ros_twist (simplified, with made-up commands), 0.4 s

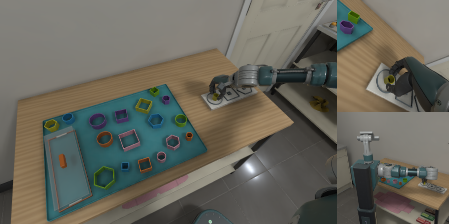R 466 -453 869, 0 0 -100, 90 -43 0, 29, tips 15 23 124, 24 66 125, 7 67 125, -10 43 56, -22 42 51. Base. Camera 289 151 1493, 36 -47 -80, -77 -64 3

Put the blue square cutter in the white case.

twist: {linear: {x: 0.014, y: 0.103, z: 0.095}, angular: {x: 0.00, y: 0.00, z: 0.22}}
gripper: {position: 0.037}
thumb: {thumb_x: 0.000, thumb_y: 0.005, thumb_z: 0.000}
index: {index_x: 0.000, index_y: 0.000, index_z: 0.000}
middle: {middle_x: 0.000, middle_y: 0.000, middle_z: 0.000}
ring: {ring_x: 0.000, ring_y: -0.002, ring_z: 0.015}
little: {little_x: 0.000, little_y: -0.004, little_z: 0.015}
cmd_vel: {linear: {x: 0.000, y: 0.000}, angular: {z: 0.000}}
